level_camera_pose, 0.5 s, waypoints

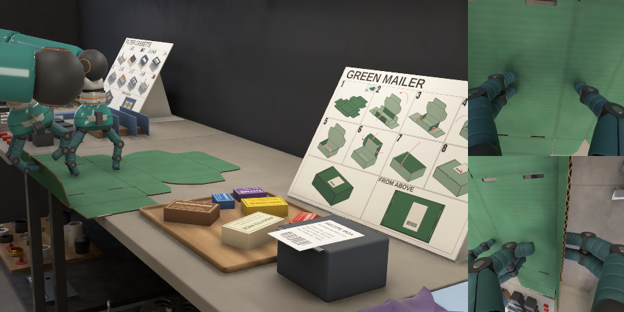R -395 331 1315, 19 93 31, -80 33 -51, 34, tips 0 -23 129, 12 28 132, -12 28 131. L -321 366 1443, 1 100 -4, 84 1 54, 84, tips 0 51 146, 12 -50 147, -12 -51 146. Base. Camera 385, 0 23 97, 100 -1 0
R401583579519593531420533449034t500500500i500500500m500500500 L420591611501600496584501554084t500500500i500500500m500500500 B500500500

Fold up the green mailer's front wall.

R412583587510596526418522448046t500491501i500503498m500503498 L420596611500600495584503554093t500508499i500498501
